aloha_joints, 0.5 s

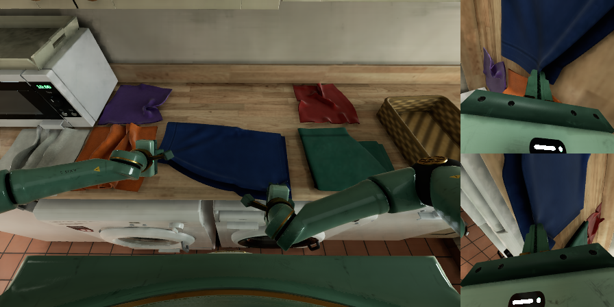R joints 55 32 -117 121 32 -110 64, 335 -128 941, 68 -4 -73, 72 -9 68, 2. L joints 47 53 -86 104 23 -57 5, 483 256 946, 68 -5 -73, -73 5 -68, 3. Torso joints 494. Base. Head 0 56. Camera 96 0 1520, 56 0 -83, 0 -100 0
[0.820, 0.919, -1.502, 1.814, 0.395, -0.992, 0.094, 0.03, 0.963, 0.550, -2.035, 2.106, 0.565, -1.918, 1.109, 0.02, 0.494, 0.000, 0.000, 0.000, 0.001, 0.980]

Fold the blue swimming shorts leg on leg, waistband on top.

[0.796, 0.912, -1.499, 1.821, 0.366, -1.007, 0.119, 0.00, 0.927, 0.565, -2.055, 2.115, 0.524, -1.933, 1.131, 0.01, 0.494, 0.000, 0.000, 0.000, 0.001, 0.979]
